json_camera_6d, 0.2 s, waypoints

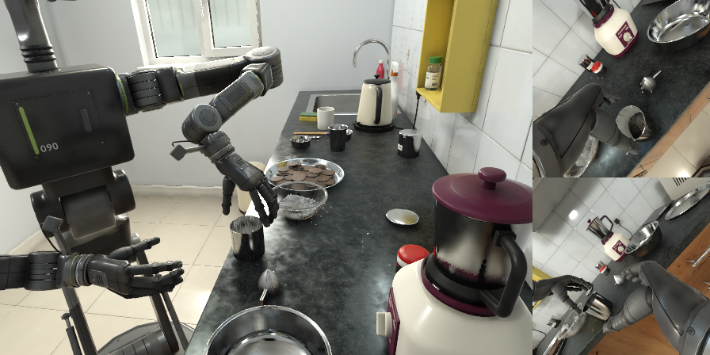R -203 153 682, 80 -22 56, 60 30 -74, 96, tips 15 -11 123, 21 104 125, 4 104 125, -12 105 122, -28 100 105. L -45 84 761, 7 91 42, -87 -15 47, 95, tips 15 8 124, 21 -102 125, 4 -102 126, -13 -103 122, -28 -100 104. Camera 1410, -6 -90 -42
{"right": {"position": [-0.203, 0.153, 0.682], "rotation": [0.005, -0.929, -0.370, 0.598, 0.299, -0.743], "gripper": 0.096, "thumb": [0.015, -0.011, 0.123], "index": [0.021, 0.104, 0.125], "middle": [0.004, 0.104, 0.125], "ring": [-0.012, 0.105, 0.122], "little": [-0.028, 0.100, 0.105]}, "left": {"position": [-0.045, 0.084, 0.761], "rotation": [-0.493, 0.392, -0.777, -0.868, -0.154, 0.473], "gripper": 0.095, "thumb": [0.015, 0.008, 0.124], "index": [0.021, -0.102, 0.125], "middle": [0.004, -0.102, 0.126], "ring": [-0.013, -0.103, 0.122], "little": [-0.028, -0.100, 0.104]}}

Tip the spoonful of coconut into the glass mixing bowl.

{"right": {"position": [-0.203, 0.153, 0.682], "rotation": [0.004, -0.929, -0.371, 0.598, 0.300, -0.743], "gripper": 0.096, "thumb": [0.015, -0.011, 0.123], "index": [0.021, 0.104, 0.124], "middle": [0.004, 0.104, 0.125], "ring": [-0.012, 0.105, 0.122], "little": [-0.028, 0.102, 0.104]}, "left": {"position": [-0.048, 0.086, 0.761], "rotation": [-0.504, 0.390, -0.770, -0.861, -0.159, 0.483], "gripper": 0.095, "thumb": [0.015, 0.008, 0.124], "index": [0.021, -0.102, 0.126], "middle": [0.004, -0.102, 0.126], "ring": [-0.013, -0.103, 0.122], "little": [-0.028, -0.102, 0.103]}}
